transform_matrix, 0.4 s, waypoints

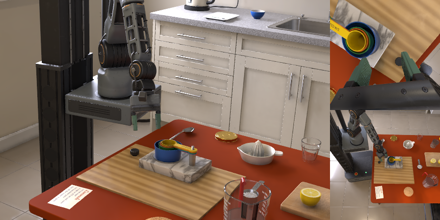R 321 -279 128, 25 -32 -91, -85 -53 -4, 66. Base. Camera 997 -1848 818, -34 87 -35, 93 38 4
matrix: 0.473 -0.846 0.247 0.321 -0.785 -0.531 -0.319 -0.279 0.401 -0.043 -0.915 0.128; gripper: 0.066
base: 0.000 0.000 0.000

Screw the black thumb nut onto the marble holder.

matrix: 0.184 -0.983 0.025 0.281 -0.980 -0.185 -0.074 -0.270 0.077 -0.011 -0.997 0.055
base: 0.000 0.000 -0.001
